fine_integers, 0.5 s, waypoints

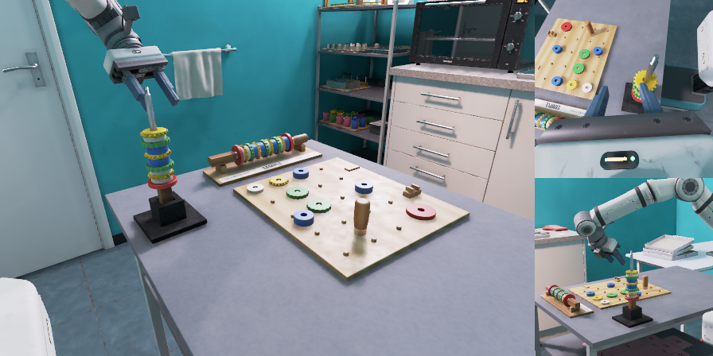R 450 367 248, 16 -68 -71, -97 -24 0, 51. Base. Camera 227 -328 389, 51 75 -42, 81 -58 -4
45001,36651,24818,19972,-15656,8169,5071,0,0,0

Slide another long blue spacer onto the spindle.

57285,28514,23794,22482,-13056,9245,5071,17,1,0
